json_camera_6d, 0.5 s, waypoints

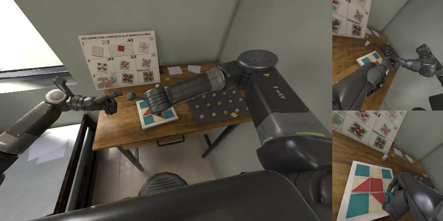R -27 1 562, -5 59 80, 21 -78 59, 1, tips 17 35 106, 18 58 108, 7 44 72, -10 42 64, -22 40 58. L -197 6 455, 80 56 -22, -54 52 -66, 0, tips 54 -100 78, 23 -47 56, 6 -37 54, -12 -35 50, -28 -38 62. Base. Head -10 52. Camera 1473, 0 -61 -79
{"right": {"position": [-0.027, 0.001, 0.562], "rotation": [-0.977, -0.196, 0.087, 0.209, -0.781, 0.589], "gripper": 0.001, "thumb": [0.017, 0.035, 0.106], "index": [0.018, 0.058, 0.108], "middle": [0.007, 0.044, 0.072], "ring": [-0.010, 0.042, 0.064], "little": [-0.022, 0.040, 0.058]}, "left": {"position": [-0.197, 0.006, 0.455], "rotation": [0.257, -0.649, -0.716, -0.541, 0.518, -0.663], "gripper": 0.000, "thumb": [0.054, -0.100, 0.078], "index": [0.023, -0.047, 0.056], "middle": [0.006, -0.037, 0.054], "ring": [-0.012, -0.035, 0.050], "little": [-0.028, -0.038, 0.062]}, "base": [0.000, 0.000, 0.000], "head": [-0.176, 0.908]}

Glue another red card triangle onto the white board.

{"right": {"position": [-0.012, -0.020, 0.557], "rotation": [-0.927, 0.280, -0.249, -0.373, -0.746, 0.552], "gripper": 0.026, "thumb": [0.016, 0.019, 0.107], "index": [0.016, 0.075, 0.108], "middle": [0.007, 0.044, 0.074], "ring": [-0.010, 0.040, 0.066], "little": [-0.022, 0.039, 0.059]}, "left": {"position": [-0.197, 0.006, 0.455], "rotation": [0.257, -0.649, -0.716, -0.541, 0.518, -0.663], "gripper": 0.000, "thumb": [0.054, -0.100, 0.078], "index": [0.023, -0.049, 0.055], "middle": [0.005, -0.041, 0.054], "ring": [-0.013, -0.037, 0.047], "little": [-0.029, -0.040, 0.060]}, "base": [0.000, 0.000, 0.000], "head": [-0.174, 0.905]}
